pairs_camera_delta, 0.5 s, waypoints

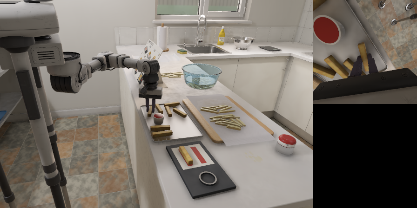R -30 29 1106, -2 89 45, -99 -8 12, 17. Base. Camera 542, 3 -89 -45

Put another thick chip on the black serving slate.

position x=+4 y=-26 z=-29 rotation rx=+0.0 ry=-1.4 rz=-0.6 grip=-2
